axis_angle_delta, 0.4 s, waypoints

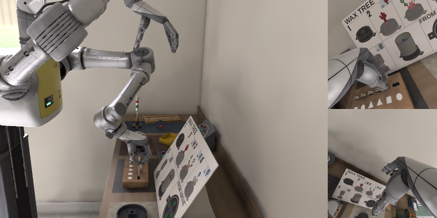R 557 -156 1358, 0 0 -100, 100 0 0, 104, tips 9 -10 133, 25 112 135, 7 113 135, -11 113 131. L 500 -78 888, 13 -5 -99, -96 -26 -11, 0, tips 18 -42 123, 19 -60 125, 7 -47 76, -11 -45 68. Base. Camera 642 -1147 1468, -5 95 -31, 100 6 2

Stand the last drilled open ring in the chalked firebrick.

right position: 0.0 0.1 0.0
left position: -0.7 -1.8 -2.0; rotation: -0.20 0.02 -0.98 2.5; thumb: 0.0 -0.3 -0.1; index: 0.0 0.3 -0.1; middle: 0.0 0.0 0.0; ring: 0.0 0.0 0.0
base: 0.0 0.0 0.0
